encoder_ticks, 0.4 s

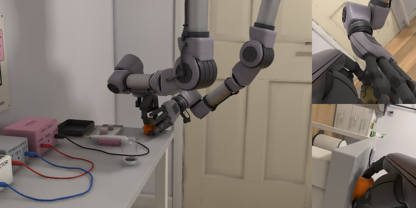R joints 1 -8 48 -111 75 -21, 352 72 17, 55 73 -41, -79 62 4, 68, tips 20 37 125, 24 86 126, 5 153 102, -20 145 97, -43 116 92. L joints -8 2 92 -142 75 100, 343 78 54, 0 0 -100, -29 96 0, 18, tips 15 -23 124, 22 -69 126, 5 -43 74, -11 -40 66, -27 -38 59. Torso joints 639. Base. Camera -679 1114 455, 67 -70 -23, -72 -69 0
2064,1960,2594,786,2904,1810,68,20,37,125,24,86,126,5,153,102,-20,145,97,-43,116,92,1952,2066,3094,438,2899,3182,18,15,-23,124,22,-69,126,5,-43,74,-11,-40,66,-27,-38,59,639,0,0,2048

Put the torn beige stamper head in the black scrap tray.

2064,1960,2594,786,2903,1809,53,22,55,119,22,66,124,5,152,102,-20,145,97,-43,117,91,1951,2067,3099,437,2902,3185,0,16,-30,124,22,-59,124,5,-43,73,-11,-40,65,-27,-38,59,639,0,0,2048
